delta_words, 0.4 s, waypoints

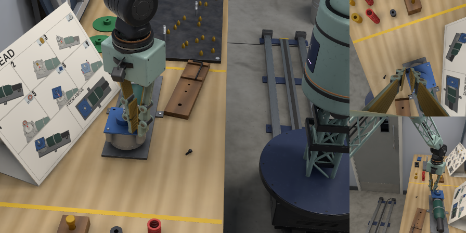R -88 786 870, 0 100 0, -86 0 52, 15. Camera 889, 0 66 75, 100 0 0

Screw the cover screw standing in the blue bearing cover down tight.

R near 1 cw 6 close 15
